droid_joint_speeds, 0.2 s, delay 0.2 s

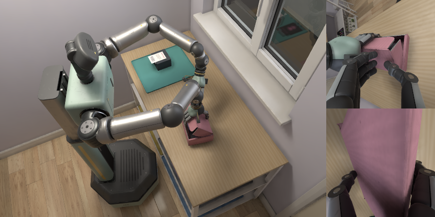R joints 104 4 -121 82 -62 16 -16, 567 -15 860, 3 -1 -100, -100 -7 -3, 113, tips 0 -66 145, 23 64 147, 0 64 146, -23 64 146. L joints 99 31 -111 79 -54 43 57, 574 75 938, -23 -57 -79, -5 82 -57, 15, tips 0 17 144, 23 -16 146, 0 -16 146, -23 -15 146. Torso joints 704. Base. Camera 397 -811 2202, -1 56 -83, 99 -9 -7

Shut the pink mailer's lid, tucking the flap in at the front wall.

[-0.04, -0.07, -0.03, -0.19, -0.04, 0.18, -0.09, 0.21, 0.000, 0.000, 0.000, 0.000, -0.004, -0.005, 0.000, -0.003, 0.005, 0.000, 0.000, 0.000, -0.12, 0.19, 0.10, 0.35, 0.14, -0.44, 0.17, 0.87, 0.000, 0.000, 0.000, 0.000, -0.002, 0.005, 0.000, 0.000, 0.000, 0.000, 0.000, 0.000, -0.001, 0.000, 0.000, 0.00]
